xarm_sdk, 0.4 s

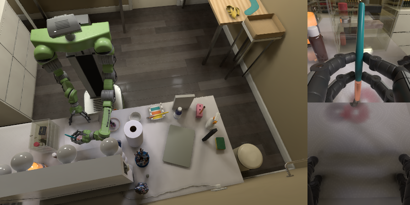R 427 -107 23, 58 -1 -82, -2 -100 0, 126, tips 18 -74 147, 18 74 147, -18 74 147, -18 -74 147. L 581 -127 96, -16 -93 -34, -98 17 0, 5, tips 19 11 146, 18 -10 146, -18 -11 146, -18 11 146. Base. Camera 1030 338 1472, -42 11 -90, 19 98 3
right.set_servo_cartesian([426.7, -106.9, 23.3, -179.8, -35.2, -1.5])
right.set_gripper_position(850)
right.move_thumb(18.4, -74.1, 146.6)
right.move_index(18.4, 73.8, 146.7)
right.move_middle(-18.4, 74.3, 146.6)
right.move_ring(-18.4, -74.3, 147.1)
left.set_servo_cartesian([580.6, -127.2, 95.9, 179.8, -70.0, -99.8])
left.set_gripper_position(37)
left.move_thumb(18.6, 11.1, 145.9)
left.move_index(18.4, -10.3, 146.0)
left.move_middle(-18.4, -10.8, 146.3)
left.move_ring(-18.4, 10.5, 145.8)
base.move(0.0, 0.0, 0.0)

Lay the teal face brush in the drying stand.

right.set_servo_cartesian([426.2, -106.7, 17.6, -180.1, -35.0, -1.5])
right.move_thumb(18.4, -73.8, 146.7)
right.move_index(18.4, 73.6, 146.7)
right.move_middle(-18.4, 70.4, 148.2)
right.move_ring(-18.4, -71.3, 147.1)
left.set_servo_cartesian([540.2, -131.5, 95.6, 179.8, -70.0, -99.8])
left.set_gripper_position(0)
left.move_thumb(18.5, -10.9, 134.0)
left.move_index(18.4, 21.7, 125.2)
left.move_middle(-18.4, 19.4, 129.2)
left.move_ring(-18.4, -21.2, 125.1)
